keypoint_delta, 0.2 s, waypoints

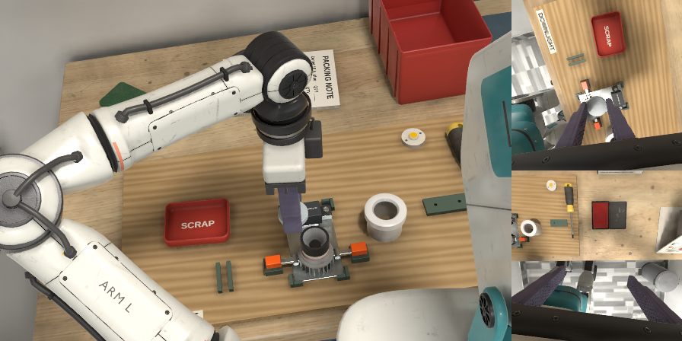R 368 608 493, 0 100 0, 100 0 -6, 128. L -31 754 552, 0 100 0, 3 0 100, 39. Camera 871, -8 77 64, 99 11 0

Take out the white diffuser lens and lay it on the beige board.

R499500500501500501501500500 L461506528498500491499500511
